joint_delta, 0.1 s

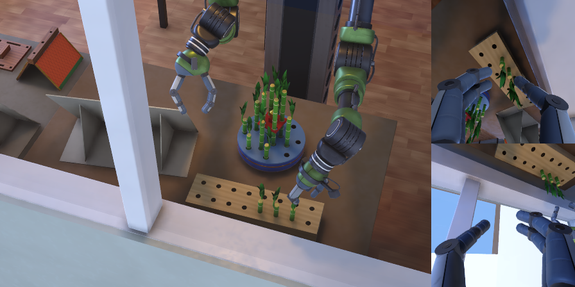R joints -20 20 116 -36 -86 -102, 657 -70 377, 59 28 -75, -52 85 -9, 41, tips 0 -29 146, 12 28 147, -12 28 147. L joints 11 36 70 32 -80 144, 707 263 224, -9 -15 -98, 86 -51 0, 34, tips 0 26 146, 12 -25 147, -12 -25 147. Torso joints 682. Base. Camera 1700 464 1602, -59 -27 -76, -39 92 -2

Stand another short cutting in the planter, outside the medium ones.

R500500500500500500501t500499500i500500500m500500500 L499492460505540475500t500500500i500500500m500500500 B500500500
